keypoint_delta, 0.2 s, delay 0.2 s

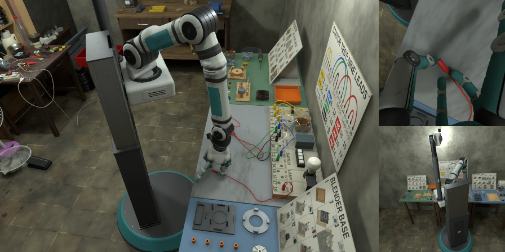R 52 986 833, -11 99 7, 85 13 -52, 36, tips 0 -26 146, 112 -37 129, 15 21 146, -15 21 147, -113 -36 129. Base. Camera 1017, -5 66 75, 100 7 0

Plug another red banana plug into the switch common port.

R502518498506500497494498504t500505500i500500500m497496500r503496500l500499500 B500500500
